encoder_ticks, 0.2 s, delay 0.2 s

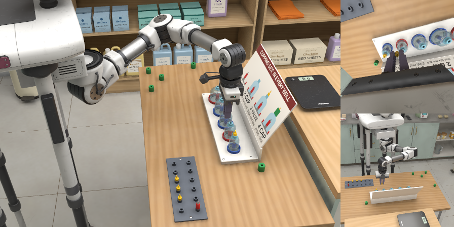R joints -29 105 80 103 73 95 116, 675 -205 140, -1 -1 -100, 22 98 -1, 11. Torso joints 540. Base. Camera 163 -1193 991, 24 76 -61, 95 -31 -2
1722,3241,2963,3221,2877,3134,3369,11,540,0,0,2048

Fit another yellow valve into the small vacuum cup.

1719,3223,2987,3194,2907,3122,3406,0,540,0,0,2048
